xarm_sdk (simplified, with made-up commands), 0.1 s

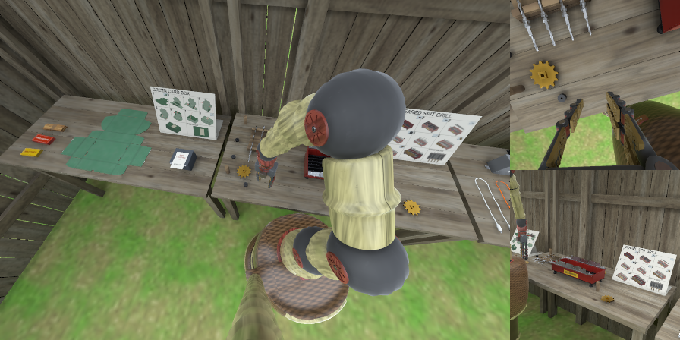R 384 62 124, 0 -2 -100, -56 -83 1, 50. Base. Camera 38 180 922, 46 -9 -88, -18 -98 0
arm.set_servo_cartesian([384.3, 62.3, 123.7, 179.3, -0.6, -34.0])
arm.set_gripper_position(322)
base.move(0.0, 0.0, 0.0)

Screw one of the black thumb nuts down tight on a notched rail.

arm.set_servo_cartesian([392.2, 116.1, 109.1, 179.7, -0.4, -17.0])
